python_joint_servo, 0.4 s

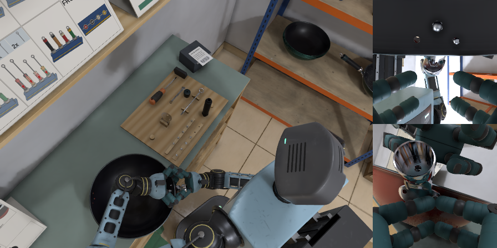R joints -16 2 -42 89 134 -40 -72, 304 169 62, 37 87 31, 83 -47 32, 0, tips 19 -7 109, 19 8 109, -19 6 110, -19 -7 113. L joints 65 80 -92 122 -36 67 -13, 260 141 129, -44 -81 -39, 88 -48 0, 39, tips 19 28 112, 19 -28 112, -19 -27 112, -19 28 112. Torso joints 726. Base. Camera 105 348 1090, 32 -34 -88, -60 -80 9
right.servo_j([-0.276, 0.032, -0.732, 1.550, 2.344, -0.693, -1.263])
right.gripper.move(0.000)
right.move_thumb(0.019, -0.007, 0.109)
right.move_index(0.019, 0.008, 0.109)
right.move_middle(-0.019, 0.006, 0.110)
right.move_ring(-0.019, -0.007, 0.113)
left.servo_j([1.131, 1.388, -1.612, 2.122, -0.635, 1.171, -0.234])
left.gripper.move(0.039)
left.move_thumb(0.019, 0.028, 0.112)
left.move_index(0.019, -0.028, 0.112)
left.move_middle(-0.019, -0.027, 0.112)
left.move_ring(-0.019, 0.028, 0.112)
torso.move(0.726)
base.move(0.000, 0.000, 0.000)

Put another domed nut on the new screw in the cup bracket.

right.servo_j([-0.274, 0.032, -0.732, 1.550, 2.344, -0.692, -1.262])
right.move_thumb(0.019, -0.005, 0.106)
right.move_index(0.019, 0.002, 0.105)
right.move_middle(-0.019, 0.004, 0.109)
right.move_ring(-0.019, -0.005, 0.111)
left.servo_j([1.205, 1.244, -1.581, 2.060, -0.735, 1.207, -0.101])
left.gripper.move(0.021)
left.move_thumb(0.019, 0.018, 0.109)
left.move_index(0.019, -0.018, 0.109)
left.move_middle(-0.019, -0.018, 0.109)
left.move_ring(-0.019, 0.018, 0.109)
